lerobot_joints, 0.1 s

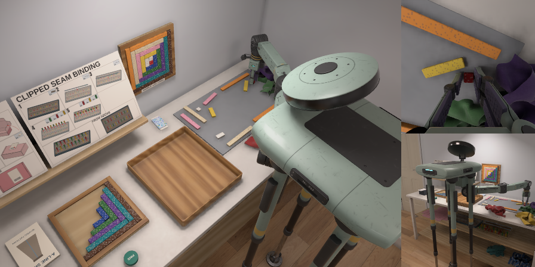R joints 59 94 -93 39 -85 91 -46, 769 -445 32, 0 0 -100, 44 -90 0, 26. Torso joints 603. Base. Camera -213 710 1203, 52 -42 -74, -61 -79 2
{"j1.pos": 59.0, "j2.pos": 94.1, "j3.pos": -92.5, "j4.pos": 39.1, "j5.pos": -85.5, "j6.pos": 91.3, "j7.pos": -46.2, "grip.pos": 21, "t1.pos": 602.6, "forward.pos": 0.0, "left.pos": 0.0, "turn_left.pos": 0.0}

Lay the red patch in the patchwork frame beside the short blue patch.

{"j1.pos": 59.0, "j2.pos": 94.1, "j3.pos": -92.5, "j4.pos": 39.1, "j5.pos": -85.4, "j6.pos": 91.3, "j7.pos": -46.2, "grip.pos": 9, "t1.pos": 602.6, "forward.pos": -0.2, "left.pos": 0.0, "turn_left.pos": 0.0}
